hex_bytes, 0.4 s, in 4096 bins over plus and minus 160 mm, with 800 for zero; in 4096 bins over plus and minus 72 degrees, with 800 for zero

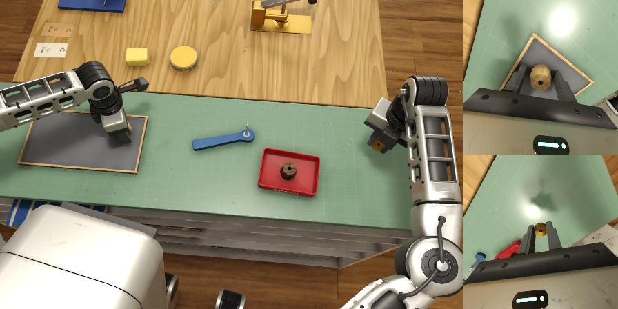R 336 747 346, 0 100 0, 81 0 -58, 23. L -274 817 421, 0 100 0, 32 0 -95, 56. Base. Camera 843, 0 92 39, 100 0 0

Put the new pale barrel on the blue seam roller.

800800800800800800FFF800800800800800800FF7800800800
